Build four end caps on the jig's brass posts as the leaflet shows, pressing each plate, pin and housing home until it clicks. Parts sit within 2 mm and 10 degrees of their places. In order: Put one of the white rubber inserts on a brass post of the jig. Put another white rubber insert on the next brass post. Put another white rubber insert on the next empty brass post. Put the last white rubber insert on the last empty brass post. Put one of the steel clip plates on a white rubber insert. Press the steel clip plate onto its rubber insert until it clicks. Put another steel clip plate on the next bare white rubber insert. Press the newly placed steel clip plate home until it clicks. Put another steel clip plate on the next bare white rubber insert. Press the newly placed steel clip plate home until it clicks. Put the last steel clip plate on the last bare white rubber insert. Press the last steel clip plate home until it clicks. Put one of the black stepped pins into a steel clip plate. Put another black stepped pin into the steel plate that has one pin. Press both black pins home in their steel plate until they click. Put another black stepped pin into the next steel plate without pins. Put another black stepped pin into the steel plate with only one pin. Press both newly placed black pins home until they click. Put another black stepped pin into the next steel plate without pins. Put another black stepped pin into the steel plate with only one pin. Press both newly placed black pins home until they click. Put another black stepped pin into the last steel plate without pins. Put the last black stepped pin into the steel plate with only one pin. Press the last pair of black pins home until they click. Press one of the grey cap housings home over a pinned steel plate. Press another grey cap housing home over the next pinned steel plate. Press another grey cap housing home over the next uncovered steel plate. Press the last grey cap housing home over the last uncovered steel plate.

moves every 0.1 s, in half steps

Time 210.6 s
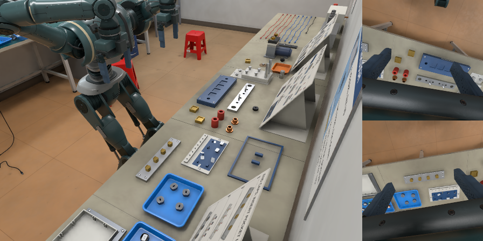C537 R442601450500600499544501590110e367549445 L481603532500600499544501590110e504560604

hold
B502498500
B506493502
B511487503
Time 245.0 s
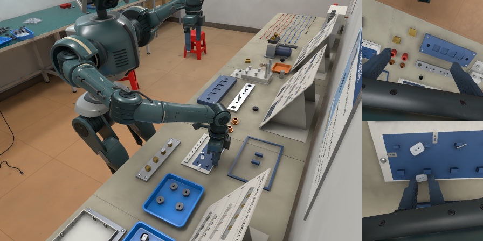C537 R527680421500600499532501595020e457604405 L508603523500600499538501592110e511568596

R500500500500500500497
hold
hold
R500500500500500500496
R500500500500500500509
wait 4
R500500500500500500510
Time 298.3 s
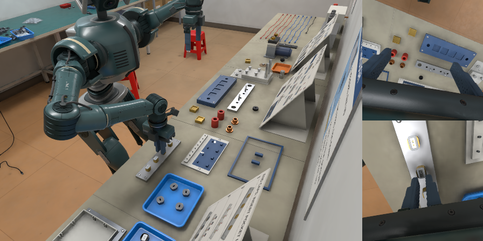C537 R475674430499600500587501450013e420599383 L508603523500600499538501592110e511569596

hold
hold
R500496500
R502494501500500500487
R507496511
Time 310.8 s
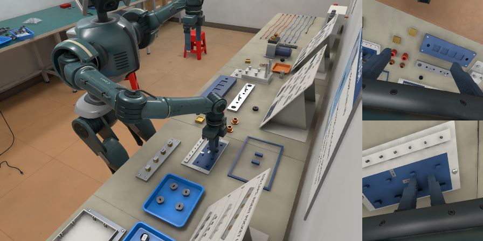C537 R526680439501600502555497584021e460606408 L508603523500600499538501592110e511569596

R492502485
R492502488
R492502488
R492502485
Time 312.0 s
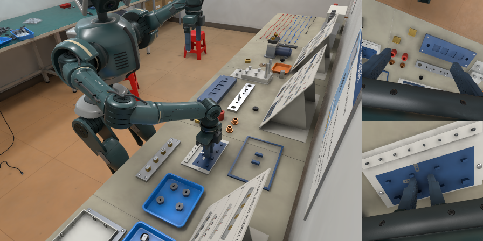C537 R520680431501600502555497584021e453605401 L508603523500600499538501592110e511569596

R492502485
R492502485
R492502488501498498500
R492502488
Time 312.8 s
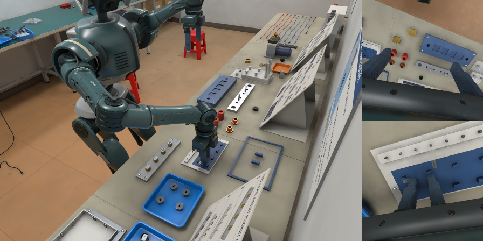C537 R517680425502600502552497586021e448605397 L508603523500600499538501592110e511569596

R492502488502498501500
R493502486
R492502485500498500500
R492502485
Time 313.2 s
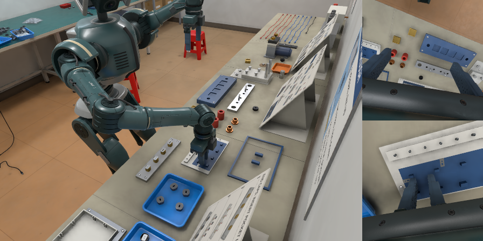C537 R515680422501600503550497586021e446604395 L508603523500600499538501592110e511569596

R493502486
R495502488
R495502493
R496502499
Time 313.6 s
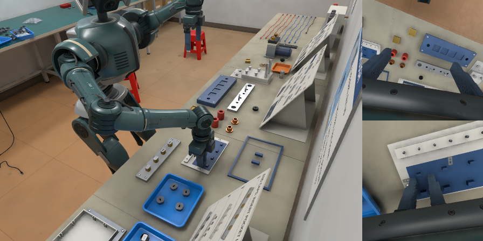C537 R513680419501600503550497587021e445604394 L508603523500600499538501592110e511569596

R491502508
R485502511e494490495
R488502508e495490496
Re498498499
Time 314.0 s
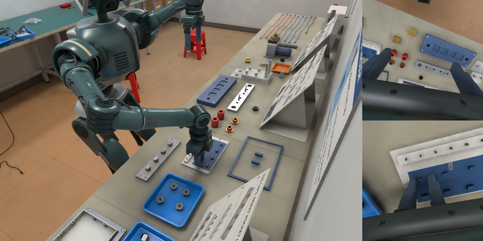C537 R511680421502600502550497587021e444603393 L508603523500600499538501592110e511570596

hold
hold
R497502497
R494502495
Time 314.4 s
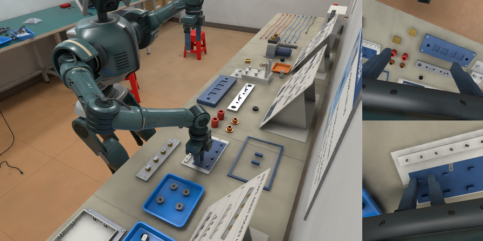C537 R511680420501600503550497587020e443603393 L508603523500600499538501592110e511570596

R494502492
R496502492
hold
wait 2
R500500503
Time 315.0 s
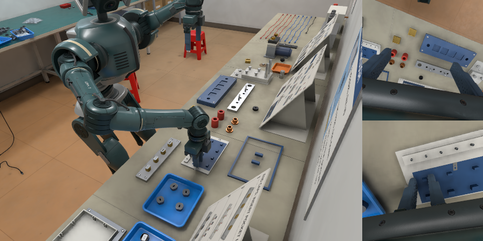C537 R510680419501600503550497587021e442603392 L508603523500600499538501592110e511570596

R502498504
R502494504
R502488501500504500491
R500486494500526500500
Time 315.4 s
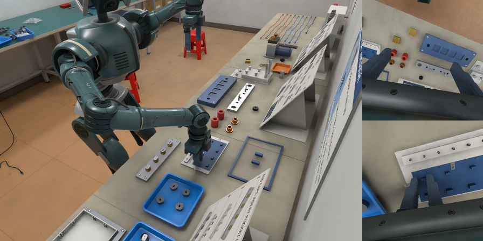C537 R510678420501600503553497585012e442602392 L508603523500600499538501592110e511570596

R496488489500550500500
R494492485499564502500
R493498484500568503500
R494500482500570503500
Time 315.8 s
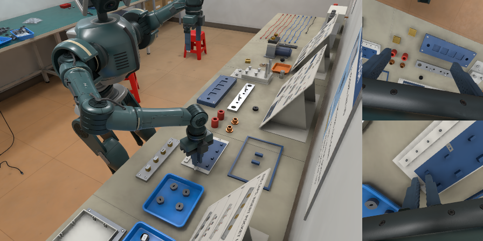C537 R509677416501600502587498550012e440602391 L508603523500600499538501592110e511570596

R494500482500572503500
R493500484500572503500
R494500485497570503500
R494500485497570503500
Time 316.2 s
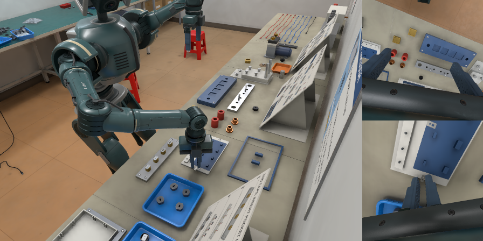C537 R507677413500600500600500498012e439602390 L508603523500600499538501592110e511570596

R494500485500570503500
R493502484500568503500e493498496
R493504486499562502500e497492497
R496506492500538500500e498498499
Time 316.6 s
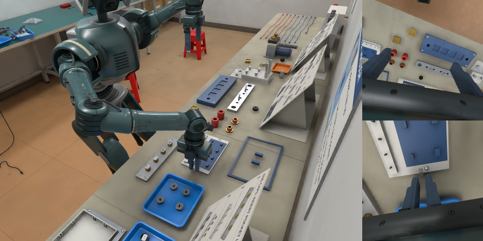C537 R506678410499600500588501452012e438601390 L508604523500600499538501592110e511570596

R500506497500514500500
R501504498
hold
hold
hold
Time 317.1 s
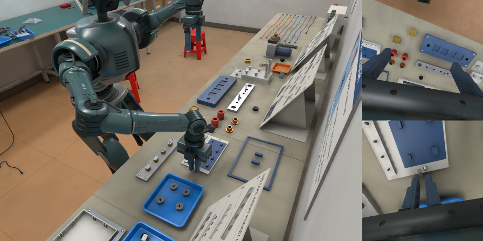C537 R506678409499600500586501450012e438602390 L508604523500600499538501592110e511569596

R499506502500498500500
R499510502
R499510502
R500508500
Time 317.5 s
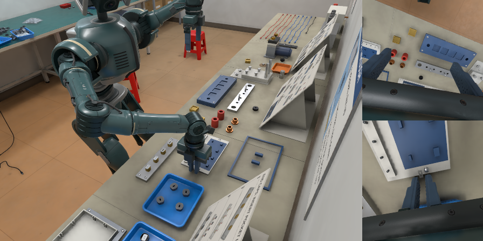C537 R506680410499600500587501450012e438603390 L508603523500600499538501592110e511569596

hold
R500502500
R500500500500500500497
hold
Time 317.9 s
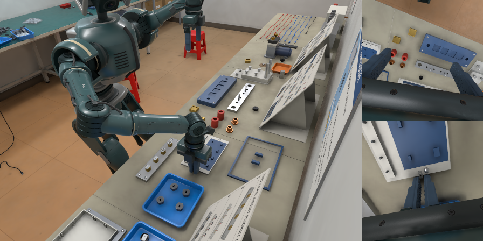C537 R506681409499600500587501450008e438603390 L508603523500600499538501592110e511569596

R500500500500500500497
hold
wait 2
R500494500
R499486502500500500509
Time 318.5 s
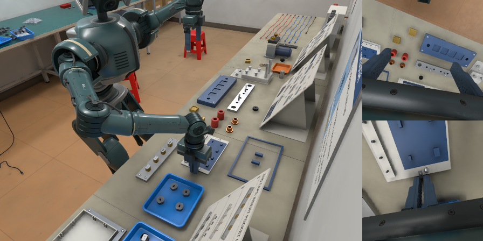C537 R506680410499600500587501450006e438603390 L508603523500600499538501592110e511569596

R494472500
R485460503
R454462511
R422472518
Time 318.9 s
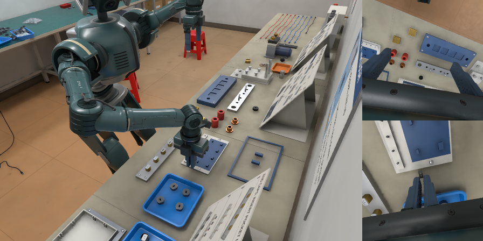C537 R501673411499600500587501450006e433599387 L508604523500600499538501592110e511569596

R407482521
R403492522
R401498524
R407500523
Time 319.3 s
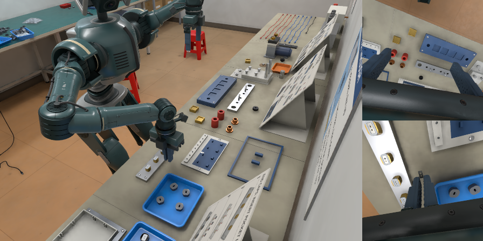C537 R480670416500600500587500450006e416598382 L508604523500600499538501592110e511569596

R426504519
R450508513
R475512505e486496498
R493512502
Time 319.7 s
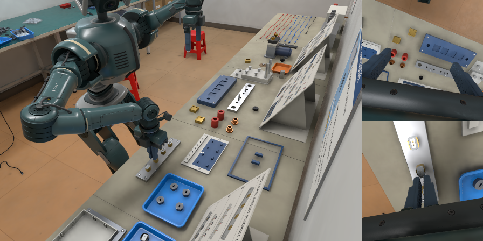C537 R469672419499600500587501450006e407598381 L508604523500600499538501592110e511569596

hold
R500502500
hold
hold
R500504500500502500500
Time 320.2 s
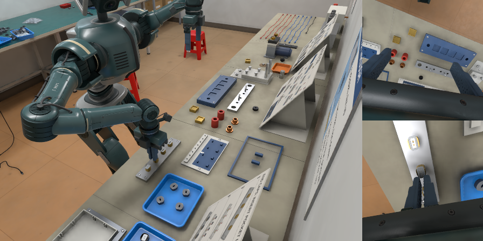C537 R469673419499600500587501450006e407598381 L508603523500600499538501592110e511569596

R500508500
R500508500
R500506500498500499500
hold
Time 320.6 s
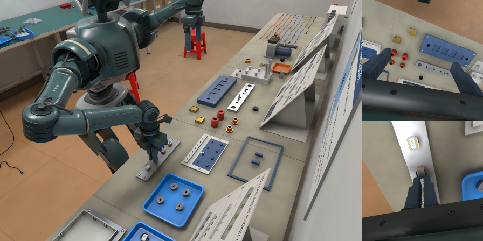C537 R469674419499600500586501449006e408599381 L508603523500600499538501592110e511569596

R500502500
hold
hold
hold
R500500500500500500510
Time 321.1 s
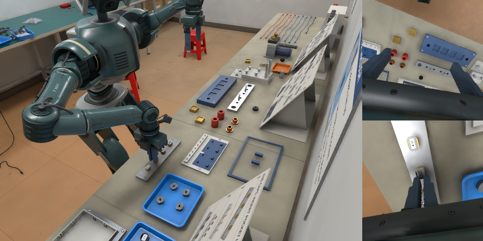C537 R469674419499600499586500450006e408599381 L508603523500600499538501592110e511569596

R500500500500500500506
hold
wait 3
R500496500
R502494501500500500488
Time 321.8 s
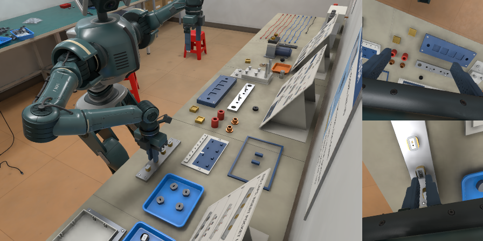C537 R469674419499600499586500450012e408599381 L508603523500600499538501592110e511569596

R507494511
R510498519
R508504515
R503508505
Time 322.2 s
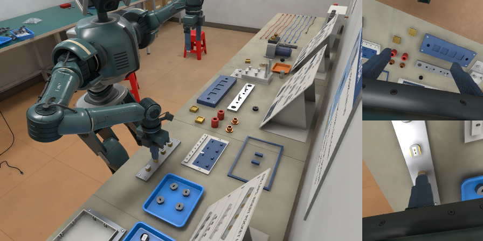C537 R470674422499600499586500449000e411599381 L508604523500600499538501592110e511569596

R500508500
R498508499
hold
hold
R500498500
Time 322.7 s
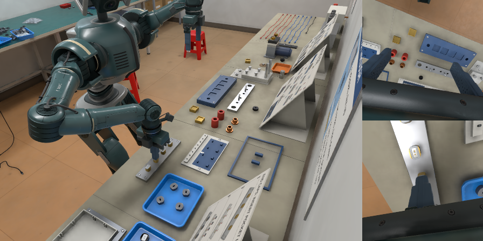C537 R470675422500600499586500450000e411599381 L508603523500600499538501592110e511569596

R502490501502502501510
R516482506500516500500
R532480509500534500500
R551486514500552500500
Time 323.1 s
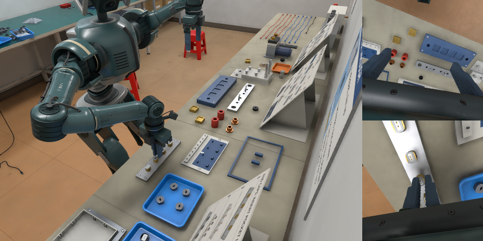C537 R474672423499600500579500439010e414599382 L508603523500600499538501592110e511569596

R561492518499564502500
R565496519499568502500
R567500520500570500500e564500520
R567500520498570499500e560500522
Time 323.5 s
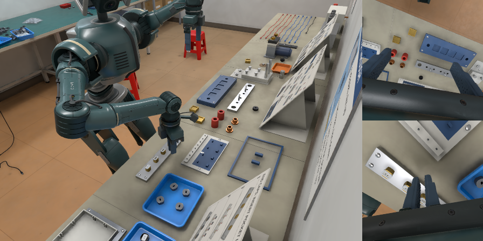C537 R488671427498600500539500408010e428599386 L508604523500600499538501592110e511570596

R567500520498570499500e562500526
R565502519500570500500
R565502519500570500500
R567506520500570500500
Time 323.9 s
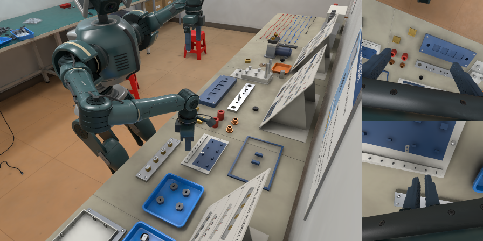C537 R503671431498600500486499401010e442600392 L508603523500600499538501592110e511570596

R563512519498566499500
R548522514498550499500
R529530509500530500500
R513524503500514500500
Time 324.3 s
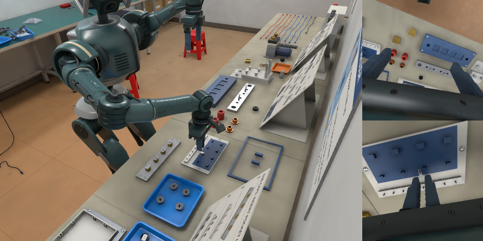C537 R513675434498600500451499413010e451603398 L508603523500600499538501592110e511570596

R504516501
hold
hold
hold
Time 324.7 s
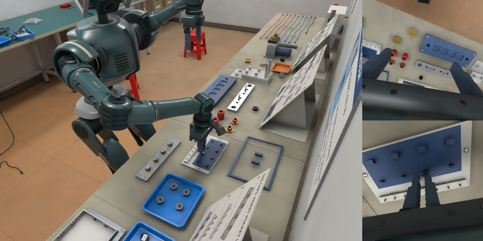C537 R514677434498600500449499414010e451604399 L508603523500600499538501592110e511570596

R498506499500498497500
R498512499498494496500
R500514500500496497500
R502510501
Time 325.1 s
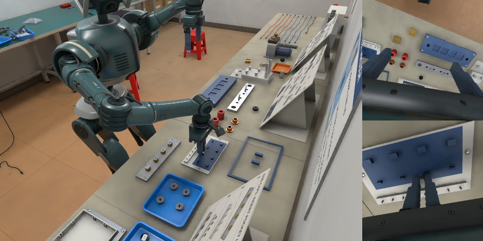C537 R514679434500600499451499413010e451605398 L508603523500600499538501592110e511570596

R500508500
hold
hold
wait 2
R500502500500518500500
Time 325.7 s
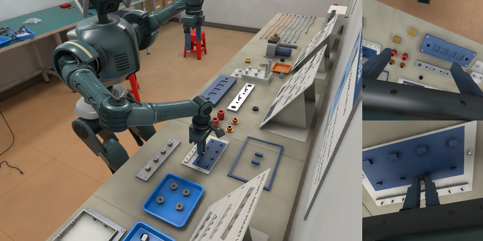C537 R514680434500600499451500413010e451606398 L508603523500600499538501592110e511570596

R500502500500538500500
R499502502500540500500
R497502500500532500500
R493502496502520501500
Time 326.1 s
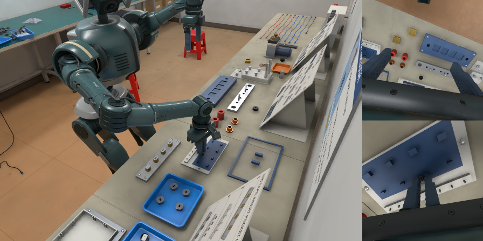C537 R514680434501600499430500429010e451606398 L508603523500600499538501592110e511570596

R491502492502506501500
R491502492500494500500
R491502489500486500500
R492502488500480500500
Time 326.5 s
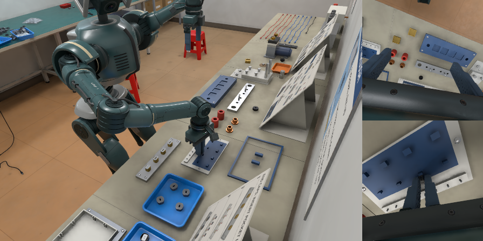C537 R512680433500600500431500427009e449606397 L508603523500600499538501592110e511570596

R492502488498476499500
R492502488498474499500
R493502486499474502500
R495502488499474502500
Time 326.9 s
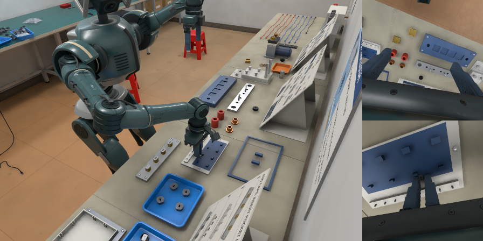C537 R510680430500600499446500416010e447606396 L508603523500600499538501592110e511570596

R496502489500474500500
R498502487500472500500
R496502486498472499500
R496502486498474499500
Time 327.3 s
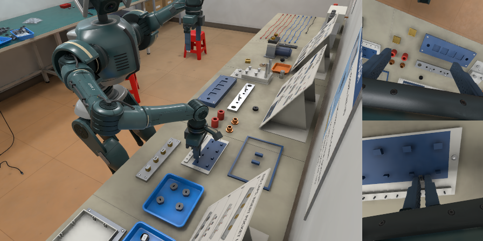C537 R509680428500600499465499406009e445606394 L508603523500600499538501592110e511570596

R498502487500476500500
R500502494500486500500
hold
R501502498
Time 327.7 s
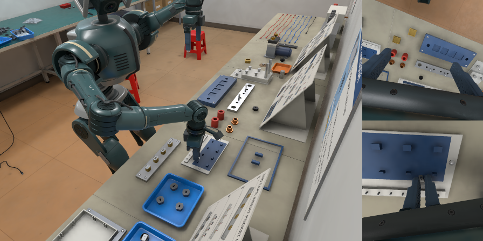C537 R509680427500600499475499403010e444605394 L508603523500600499538501592110e511570596

hold
hold
R503502500500498500500
R506502500501494498500
R506502500501488498500
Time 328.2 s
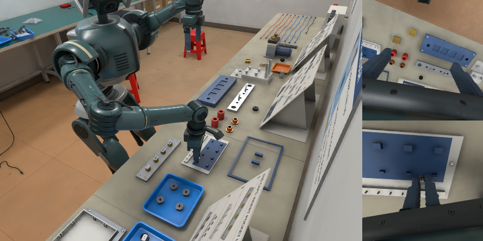C537 R509680427500600500478500402010e445605394 L508603523500600499538501592110e511570596

R506502500500480500500
R506502500500468500500
R504502501501458498500
R503502500500454497500e500494500
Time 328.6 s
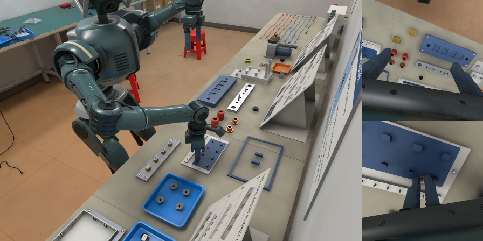C537 R510680426500600500504500400010e445606394 L508603523500600499538501592110e511570596

R503502500498452499500
R502502501500452500500
R502502501500454500500
R500502500500456500497
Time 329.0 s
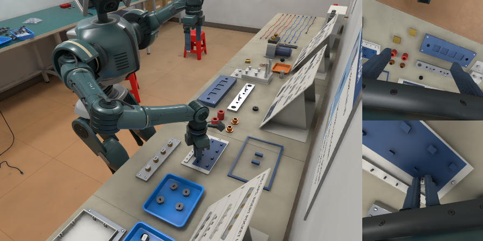C537 R510680427500600499539499408010e445605395 L508604523500600499538501592110e511570596

R500502500501454498500
R500502500501454498503
R499504502500454500500
R500504500500454500500
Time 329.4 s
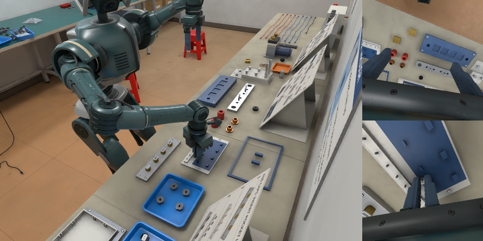C537 R510680427501600500569499427009e445605394 L508603523500600499538501592110e511570596

R500502500500454500500
R500502500500454500500
R500502500500454500500
R500502500500454500500
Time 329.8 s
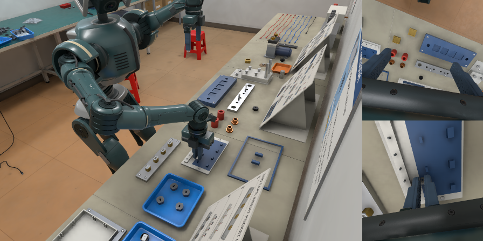C537 R510680427500600500590500456009e445605394 L508603523500600499538501592110e511570596

R500502500500458500500
R500502500500474500500
R500502500500496500500
R500502500500522500500e498494499
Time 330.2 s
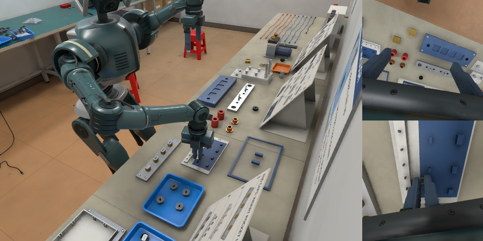C537 R510680427500600500595500468009e445605394 L508603523500600499538501592110e511570596

R500502500500538500500
R500500500500532500500
R500498500500518500500
hold
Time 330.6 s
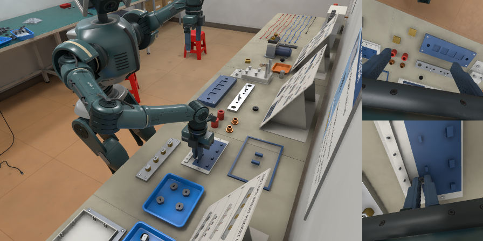C537 R510680427500600499587500450009e445604394 L508603523500600499538501592110e511570596

R500496500
R500498500
hold
R500500500
R500494500
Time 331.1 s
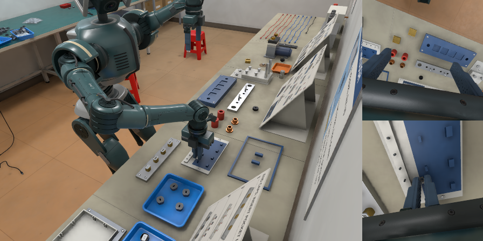C537 R510680427500600499587500450009e445604394 L508603523500600499538501592110e511570596

R500488500500496500512
R500486500500476500500
R499488502500454500500
R499492502500438500500
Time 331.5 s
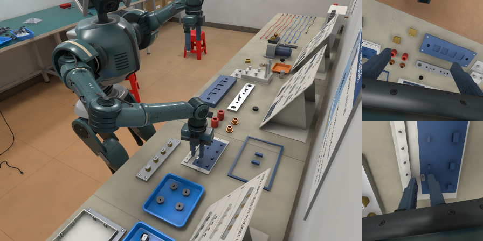C537 R510677427500600500596500472021e445603394 L508603523500600499538501592110e511570596

R497496500500430500500
R497498500499428502500
R499498502499430502500
R499498502500430500500
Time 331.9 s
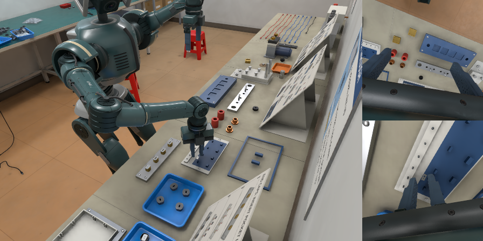C537 R509676427499600499597501526021e445602394 L508603523500600499538501592110e511570596

R497498500500428500500
R498500499499428502500e506492502
R500500500499430502500
R499500502502432501500
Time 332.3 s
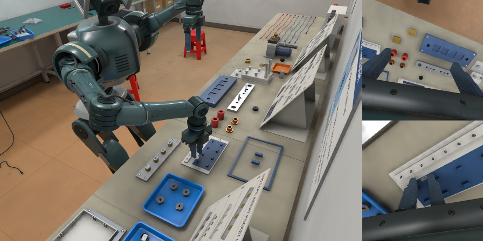C537 R509676427499600499569502572021e445602394 L508604523500600499538501592110e511571596

R497502500502436501500
R497506500500462500500
R500506500500486500500
hold
